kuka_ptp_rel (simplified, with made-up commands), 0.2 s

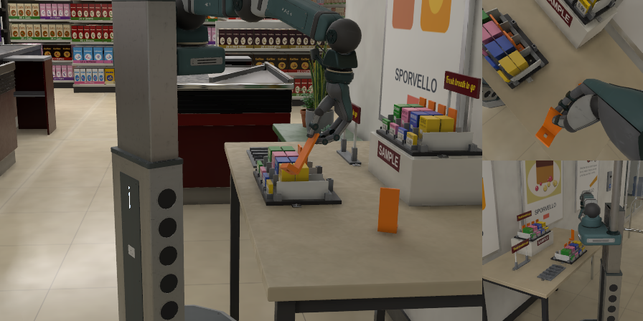R joints 91 80 28 79 -69, 22 -638 1064, -56 31 -77, 74 -23 -63, 3, tips 15 37 124, 21 56 124, 4 54 126. Torso joints 859. Base. Camera -928 -1681 1348, 56 79 -24, 82 -58 1

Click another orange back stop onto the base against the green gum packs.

PTP_REL {A1 -1.67, A2 -0.07, A3 1.01, A4 5.57, A5 -13.51}
GRIP(0.0)
SET_thumb({thumb_x -1.6, thumb_y -1.1, thumb_z 0.5})
SET_middle({middle_x 0.8, middle_y -0.9, middle_z -1.1})
